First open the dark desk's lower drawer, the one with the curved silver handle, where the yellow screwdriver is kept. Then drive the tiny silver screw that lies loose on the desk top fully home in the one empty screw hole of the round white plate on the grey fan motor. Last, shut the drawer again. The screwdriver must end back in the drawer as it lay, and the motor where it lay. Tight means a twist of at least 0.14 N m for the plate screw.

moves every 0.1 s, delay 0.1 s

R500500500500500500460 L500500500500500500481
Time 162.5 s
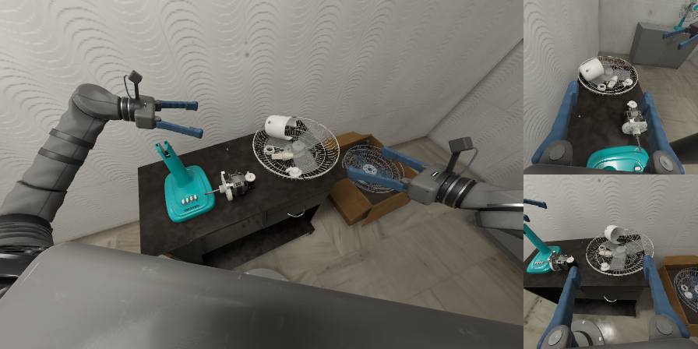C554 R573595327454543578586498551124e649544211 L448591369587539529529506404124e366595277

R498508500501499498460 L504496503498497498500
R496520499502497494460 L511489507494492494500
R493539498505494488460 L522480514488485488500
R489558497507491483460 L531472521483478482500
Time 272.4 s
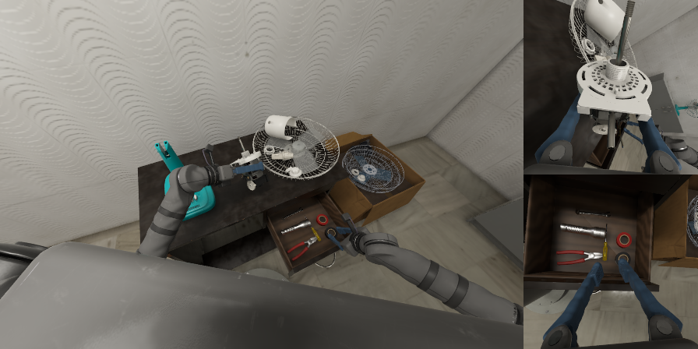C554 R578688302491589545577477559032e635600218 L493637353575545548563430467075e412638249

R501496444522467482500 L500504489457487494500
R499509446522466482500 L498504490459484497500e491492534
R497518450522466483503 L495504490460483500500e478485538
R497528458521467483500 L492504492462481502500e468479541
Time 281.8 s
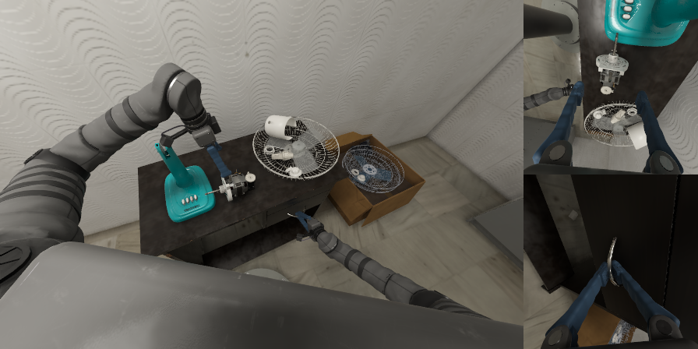C554 R548723341467556576478417551000e601630239 L466614342517598504462503593105e382580310

hold
hold
hold
hold
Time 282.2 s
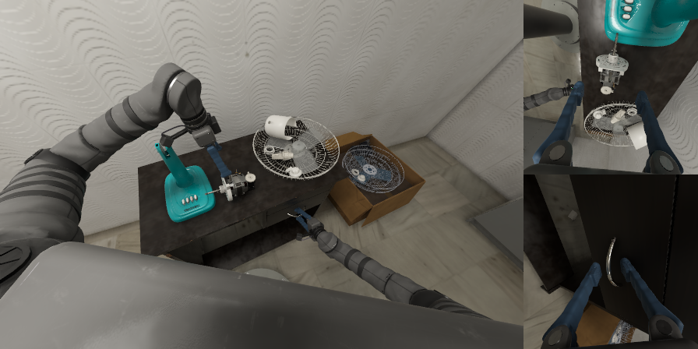C554 R548723342467556576478417551040e601630239 L466614342517598504462503593105e383580310

R505491488500500500500e518491495
R513474471e542476490
R521461453e560463481
R525455441e563457471
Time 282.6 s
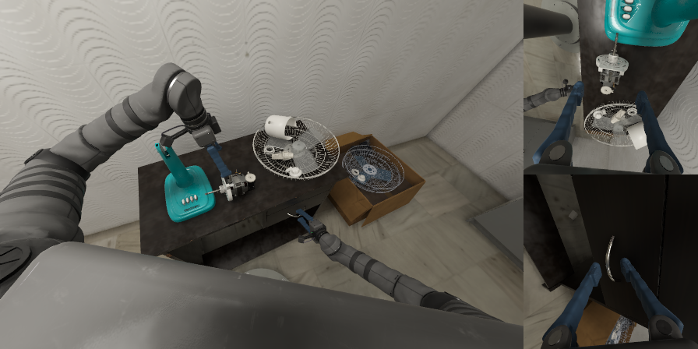C554 R550719337468555577478417551040e605628238 L466614342517598504462503593105e383580310

R521462448
R513475466
hold
hold
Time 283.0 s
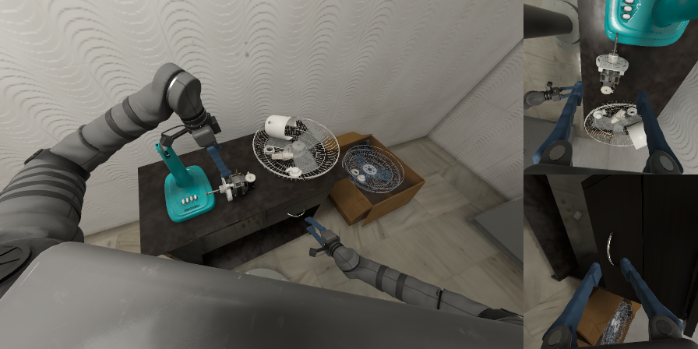C554 R556708322468556576478417551040e622616230 L466614343517598504462503593105e382580310

hold
hold
hold
hold
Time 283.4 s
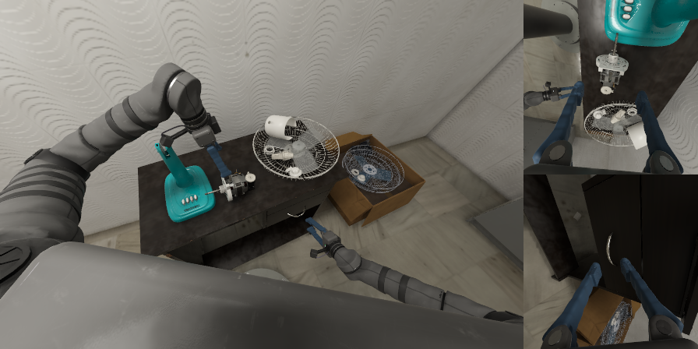C554 R556707322467556576478417551040e623615229 L466614342517598504462503593105e382580310

hold
hold
hold
hold
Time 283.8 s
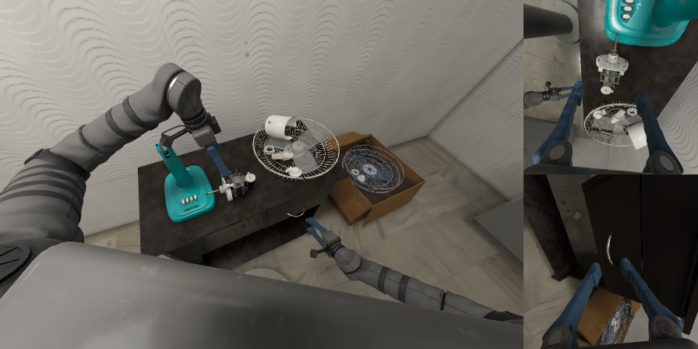C554 R557707322467556576478417551040e623615229 L466614342517598504462503593105e382580310

hold
hold
hold
hold
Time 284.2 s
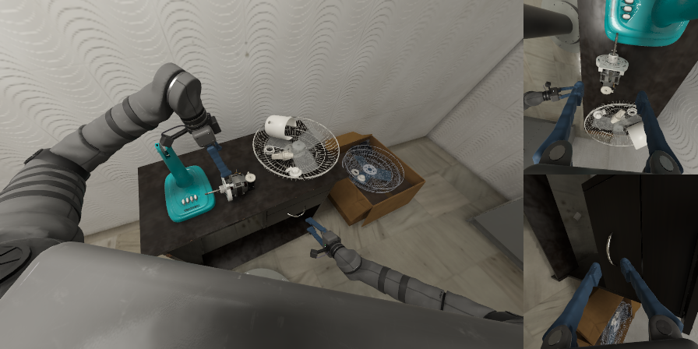C554 R557707322467556576478417551040e623615229 L466614342517598504462503593105e382580310

done
